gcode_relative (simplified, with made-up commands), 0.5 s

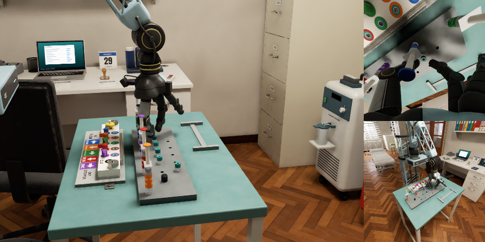R 599 -188 65, 4 5 -100, 66 75 6, 22, tips 0 -24 175, 30 124 157, 0 22 178, -30 125 157. Camera 395 -1228 466, 25 91 -34, 96 -27 -1

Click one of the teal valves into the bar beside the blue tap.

G91 G1 X-1.4 Y-0.3 Z-7.7 A0.0 B0.0 C0.0 S22.4
